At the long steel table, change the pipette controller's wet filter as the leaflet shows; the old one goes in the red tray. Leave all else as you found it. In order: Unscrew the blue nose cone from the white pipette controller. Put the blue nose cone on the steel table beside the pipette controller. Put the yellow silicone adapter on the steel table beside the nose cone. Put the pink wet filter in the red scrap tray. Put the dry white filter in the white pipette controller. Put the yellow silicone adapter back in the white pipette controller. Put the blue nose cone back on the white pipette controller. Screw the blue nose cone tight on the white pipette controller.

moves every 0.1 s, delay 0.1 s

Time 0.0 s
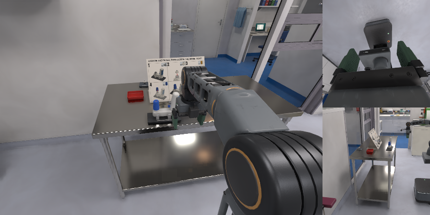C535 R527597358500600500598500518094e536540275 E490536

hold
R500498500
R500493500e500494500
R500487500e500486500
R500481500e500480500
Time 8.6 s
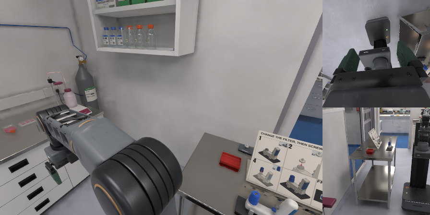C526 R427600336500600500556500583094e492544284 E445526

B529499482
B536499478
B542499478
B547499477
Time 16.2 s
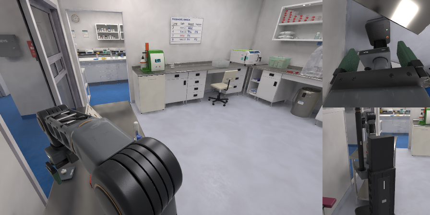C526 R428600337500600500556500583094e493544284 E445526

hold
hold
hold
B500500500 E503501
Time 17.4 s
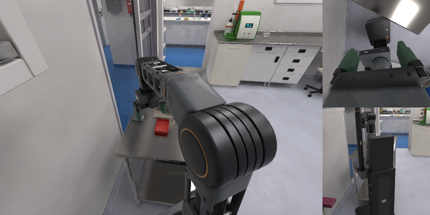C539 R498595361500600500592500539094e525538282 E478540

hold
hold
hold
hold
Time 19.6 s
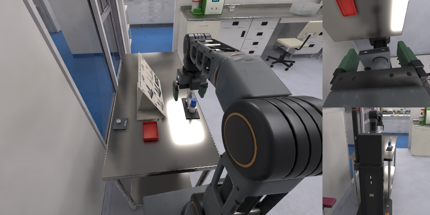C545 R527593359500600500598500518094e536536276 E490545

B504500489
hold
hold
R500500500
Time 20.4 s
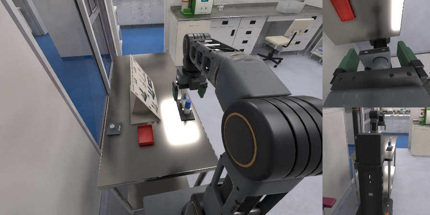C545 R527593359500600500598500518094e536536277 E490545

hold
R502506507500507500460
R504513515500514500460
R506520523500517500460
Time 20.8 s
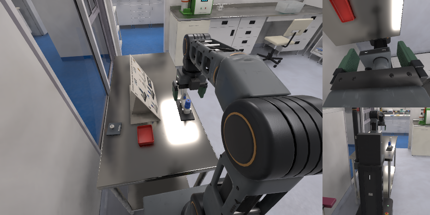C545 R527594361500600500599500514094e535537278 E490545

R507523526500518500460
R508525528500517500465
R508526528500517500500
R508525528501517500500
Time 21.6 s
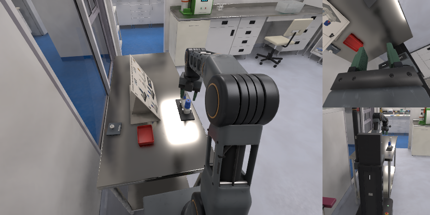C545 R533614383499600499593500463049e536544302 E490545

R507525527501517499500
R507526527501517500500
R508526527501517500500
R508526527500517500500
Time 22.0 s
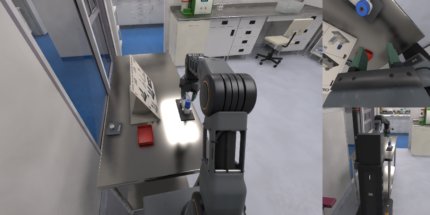C545 R536625395500600500580500441049e536552315 E490545

R507526526500517500500
R507527525501517500500
R506527523501517500500
R505523518501517500500
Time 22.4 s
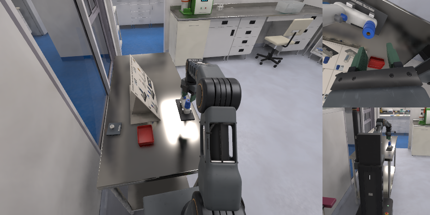C545 R539636407500600500563500422049e538563326 E490545

R503518512500516500500
R502509505500510500500
hold
R500500500
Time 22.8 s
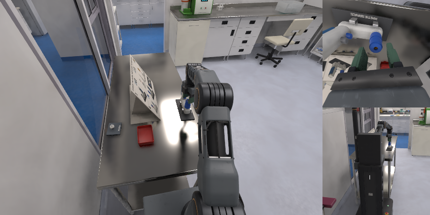C545 R541644413500600499544500410049e538571332 E490545

hold
R500502500
R500510500
R501518501
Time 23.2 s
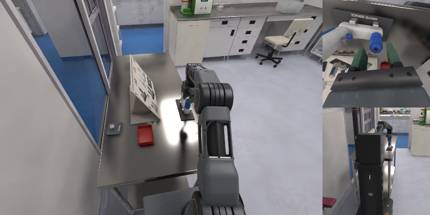C545 R541644413500600500544500410049e538571332 E490545

R501520501
R501515500
R500508500
R500503500
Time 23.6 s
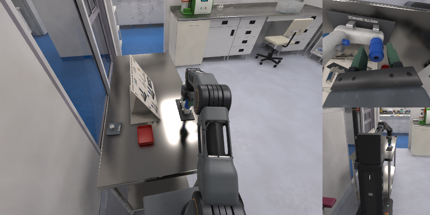C545 R541652413500600500544500410049e539573334 E490545

hold
hold
R500499500501500500460
R500499500500500500460
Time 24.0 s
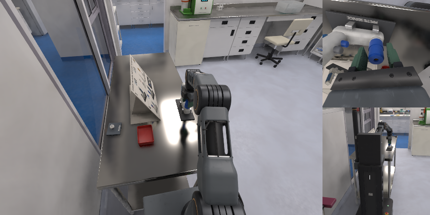C545 R541653413500600500544500410049e539574334 E490545

R500500500500500500460
hold
hold
R500499500500500500461
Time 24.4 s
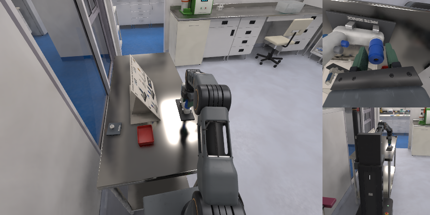C545 R541653413500600500544500410040e539573334 E490545

hold
hold
R500499500500496500500
R500499500500478500500
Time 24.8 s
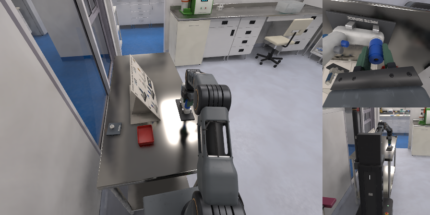C545 R541653413500600500544500410031e539573334 E490545

R500499500500457500500
R500499500500448500500
R500499500500446500500
R500499500500446500500
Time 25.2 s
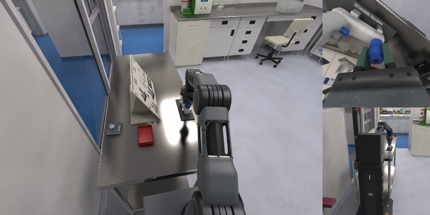C545 R541653413500600500583500444031e539573334 E490545

R500499500500446500500
R500499500500447500500
R500499500499447500500
R500499500499447500500
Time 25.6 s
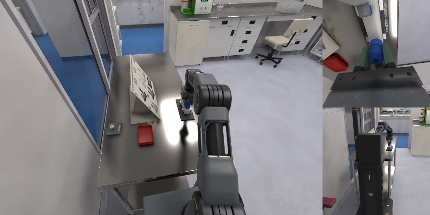C545 R541653413500600500598500521031e539573334 E490545

R501499500500446500500
R501499500500446499500
R500499500500447499500
R500499500500447499500
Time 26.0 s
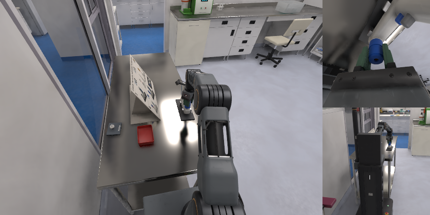C545 R541652413500600500553500585031e539573334 E490545

R500499500500447499500
R500499500500447499500
R500499500500447499500
R500499500500446499500
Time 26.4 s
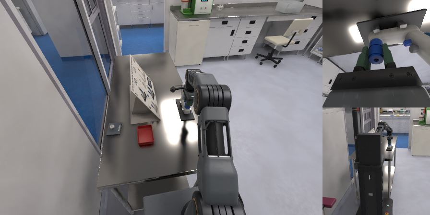C545 R541652413499600500477500597031e539573334 E490545

R500499500500446499500
R500499500500447499500
R500499500500450499500
R500499500500468499500
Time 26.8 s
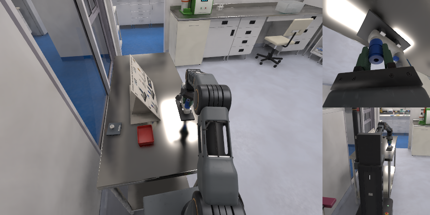C545 R541652413500600500414500551031e539574334 E490545

hold
hold
hold
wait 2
R500498500
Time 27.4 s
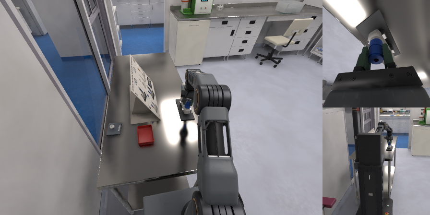C545 R541652413500600500403500525031e539574334 E490545

hold
hold
R500498500500500499514
R500498500500499499510
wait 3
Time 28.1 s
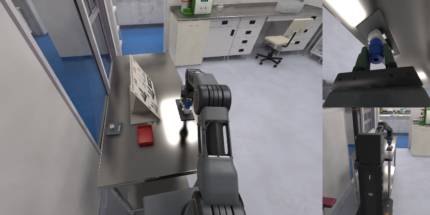C545 R541652413500600500403500525038e539574334 E490545

hold
R500501500500513500500
R500500499500535500500
R500500499500550500500
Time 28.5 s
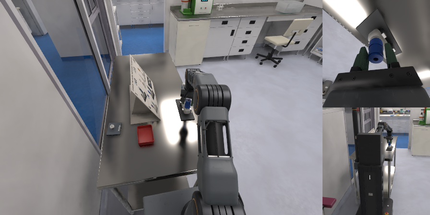C545 R541652413500600500408500539041e538573334 E490545

R500500500500555500500
R500500500500556500500
R500500500500556500500
R500500500500556500500
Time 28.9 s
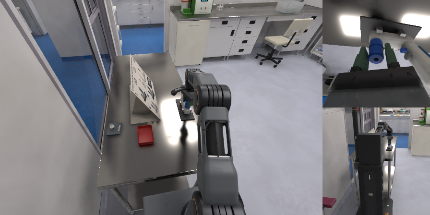C545 R541652413500600500465500594041e538573334 E490545

R500500500500556500500
R500500500500556500500
R500500500500556500500
R500500500500556500500
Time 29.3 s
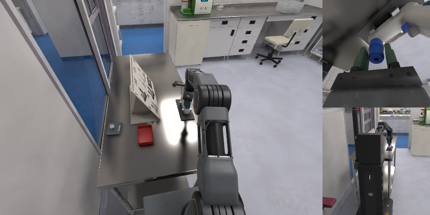C545 R541652413500600500546500589041e539573334 E490545

R500500500500556500500
R500500500500556500500
R500500500500556500500
R500500500500555500500
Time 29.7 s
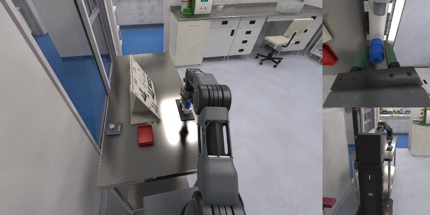C545 R541652413499600500597501525041e539573334 E490545

R500500500500556500500
R500500500500556500500
R500500500500556500500
R500500500500555500500
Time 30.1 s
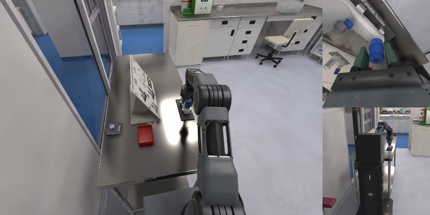C545 R541652413499600500584500445041e539573334 E490545

R500500500500556499500
R500500500500555499500
R500500500501555500500
R501500500501556500500
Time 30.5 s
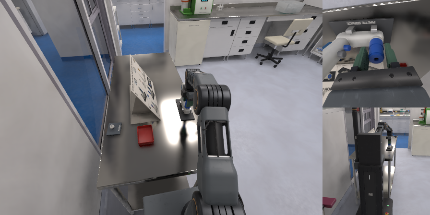C545 R541652413500600500516500401041e538574334 E490545

R501499500500556500500
R500500500500556500500
R500500500501555500500
R500500500501555500500
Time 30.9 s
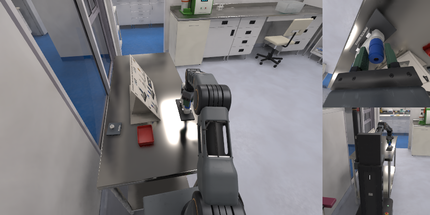C545 R541652413500600500437500422041e539573334 E490545

R500500500500555500500
R500500500500543500500
R500500500500521500500
hold
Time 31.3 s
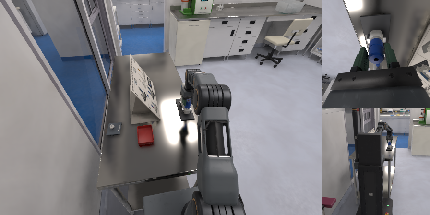C545 R541652413500600500402500480041e539573334 E490545

hold
hold
hold
R500500500500500500460
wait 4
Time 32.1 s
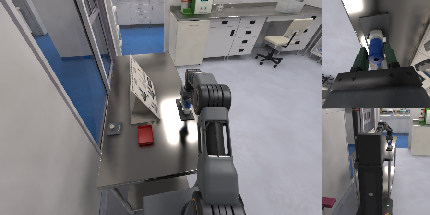C545 R541652413500600500402500481040e539573334 E490545

hold
hold
hold
R500499500500488500500
R499499500500465500500
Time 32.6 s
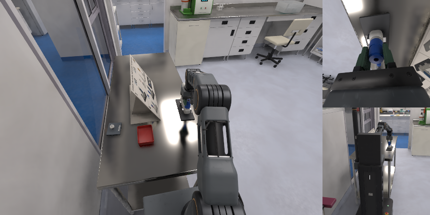C545 R541652413500600500402500481032e539573334 E490545

R499499500500450500500
R499499500500445500500
R499499500500444500500
R499499500500444500500
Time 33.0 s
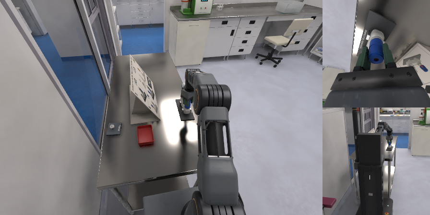C545 R541652413500600500433500426032e538573334 E490545

R499499500500444500500
R499499500499444500500
R499499500499444500500
R499499500500444500500
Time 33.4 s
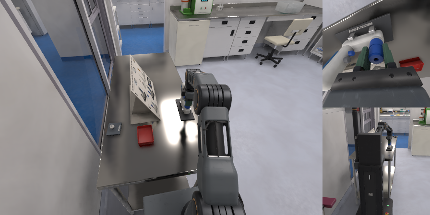C545 R541652413500600500510500400032e538573334 E490545

R499499500500444500500
R499499500499444500500
R499499500499444499500
R499499500500444499500
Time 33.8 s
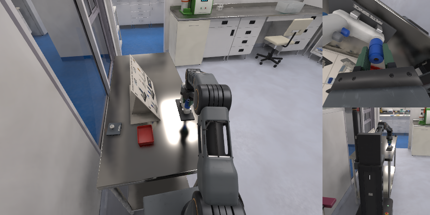C545 R541652413499600500580501441032e538573334 E490545

R500499500500444499500
R500499500500445499500
R499499500500445499500
R499499500500444499500
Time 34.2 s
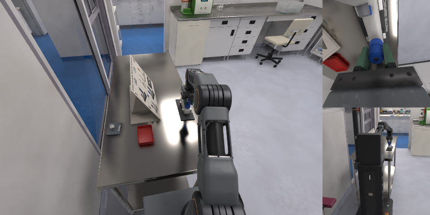C545 R541652413499600500598501520032e539573334 E490545

R499499500500444499500
R499499500500444499500
R499499500500445499500
R499499500500444499500
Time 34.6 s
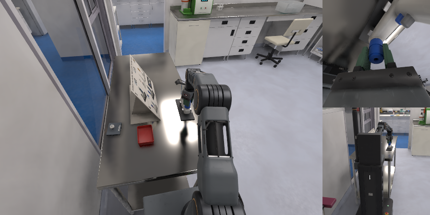C545 R541652413499600500551501586032e539573334 E490545

R499499500500444499500
R499499500500444499500
R499499500500444500500
R499499500500445500500
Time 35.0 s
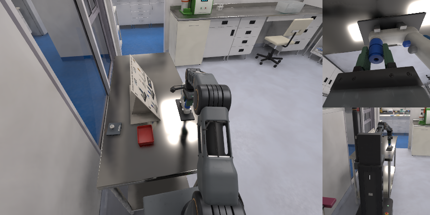C545 R541652413500600499471500596032e538573334 E490545

R499499500500444500500
R499499500500444500500
R499499500500457500500
R499499500500478500500
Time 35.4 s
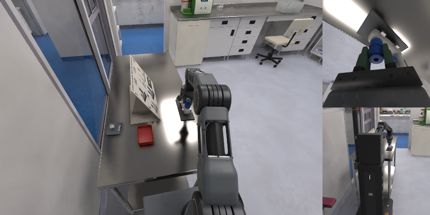C545 R541652413500600500410500543032e538573334 E490545

hold
hold
R499499500500501500514
R499499500500501500509
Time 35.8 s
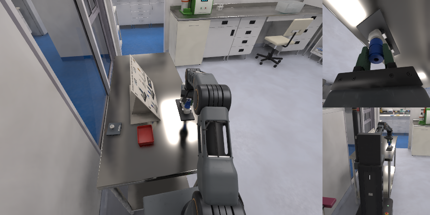C545 R541651413500600500403500525032e538573334 E490545

hold
R500499500
R501500500500504500500
R501500500500523500500
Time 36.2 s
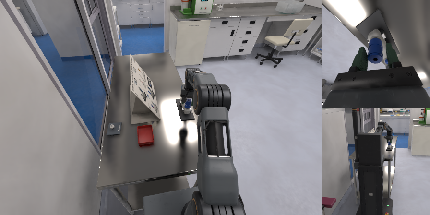C545 R541651413500600500403500525046e538573334 E490545

R501500499500544500500
R501500499500554500500
R500500500501556500500
R500500500501556500500
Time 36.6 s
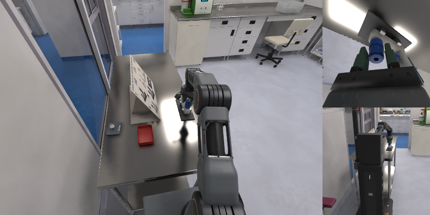C545 R541651413500600500430500571041e539573334 E490545

R500500500500555500500
R500500500500556500500
R500501500500556500500
R500500500500556500500
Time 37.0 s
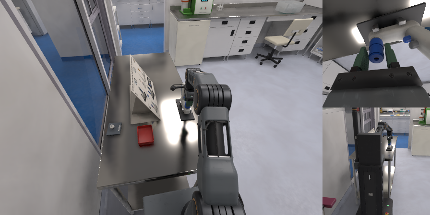C545 R541651413500600500506500600041e538573334 E490545

R500500500500556500500
R500500500500555500500
R500500500500555500500
R500500500500556500500
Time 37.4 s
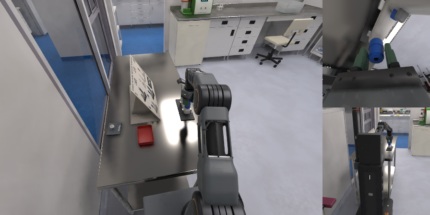C545 R541651413500600500578500562041e538573334 E490545

R500500500501556500500
R500500500501556500500
R500500500500555500500
R500500500500555500500
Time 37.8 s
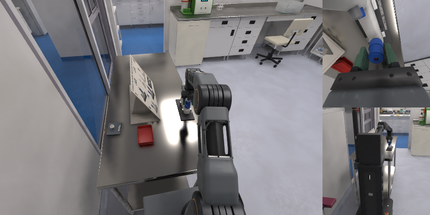C545 R541651413500600500599500484041e539573334 E490545

R500500500500556500500
R500500500501556500500
R500500500501556500500
R500500500500555500500
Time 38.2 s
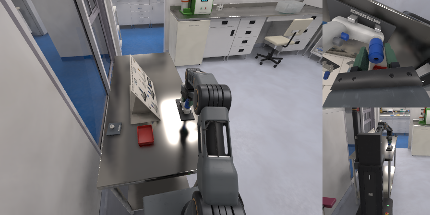C545 R541651413500600500554500416041e539573334 E490545

R500500500500555500500
R500500500501556500500
R500500500501556500500
R500500500500555500500
